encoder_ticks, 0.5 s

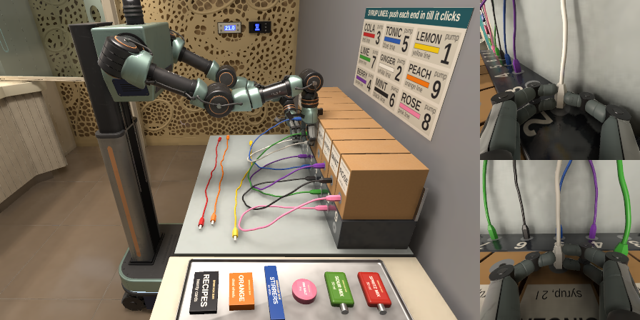R joints 56 -10 47 -6 -101 -86, 671 -142 137, 6 0 -100, -4 100 0, 8, tips 0 -14 130, 12 11 131, -12 11 131. L joints 53 4 21 51 -75 -104, 667 114 34, 13 -71 -69, 1 70 -72, 8, tips 0 14 129, 12 -11 131, -12 -12 131. Torso joints 722. Base. Camera 452 -1109 592, -4 88 -47, 100 3 -3
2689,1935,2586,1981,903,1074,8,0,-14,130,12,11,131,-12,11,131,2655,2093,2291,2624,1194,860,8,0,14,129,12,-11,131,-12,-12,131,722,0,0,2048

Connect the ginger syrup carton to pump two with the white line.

2658,1931,2654,1973,869,1068,0,0,6,115,12,-6,120,-12,-6,120,2573,2096,2457,2618,1154,921,0,0,-5,116,12,6,120,-12,4,121,722,1,0,2048
